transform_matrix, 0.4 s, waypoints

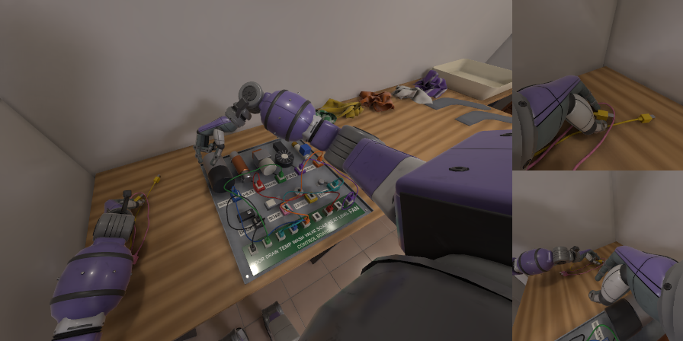R 475 -71 1041, -50 47 -73, 68 73 0, 12, tips 15 28 124, 15 66 125, 6 44 74, -10 40 66. L 586 206 855, 56 -38 -73, -56 -83 0, 14, tips 15 -26 125, 15 -66 125, 6 -43 74, -10 -40 66. Base. Head -28 50. Camera 97 -36 1409, 57 -30 -76, -47 -88 0
right matrix: -0.537 0.681 -0.498 0.475 0.495 0.732 0.467 -0.071 0.683 0.005 -0.731 1.041; gripper: 0.012; thumb: 0.015 0.028 0.124; index: 0.015 0.066 0.125; middle: 0.006 0.044 0.074; ring: -0.010 0.040 0.066
left matrix: 0.612 -0.555 0.564 0.586 -0.407 -0.832 -0.378 0.206 0.679 0.002 -0.735 0.855; gripper: 0.014; thumb: 0.015 -0.026 0.125; index: 0.015 -0.066 0.125; middle: 0.006 -0.043 0.074; ring: -0.010 -0.040 0.066
base: 0.000 0.000 0.000
head: -0.488 0.871

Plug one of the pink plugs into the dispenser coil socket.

right matrix: -0.537 0.681 -0.498 0.472 0.495 0.732 0.467 -0.051 0.683 0.005 -0.731 1.033; gripper: 0.013; index: 0.015 0.067 0.125; middle: 0.006 0.043 0.074
left matrix: 0.618 -0.540 0.572 0.618 -0.397 -0.842 -0.367 0.189 0.679 0.000 -0.734 0.944; thumb: 0.015 -0.027 0.125
